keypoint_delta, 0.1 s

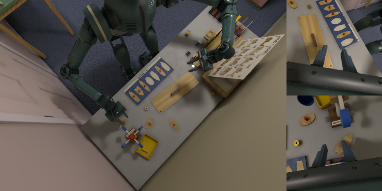R -131 1014 49, 39 84 -38, -71 1 -70, 38. L 265 895 340, -63 77 -8, -14 0 99, 38. Base. Camera 1827, -1 98 19, 100 1 0

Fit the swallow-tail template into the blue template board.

R494510481491503488482502498 L500500500 B500500500
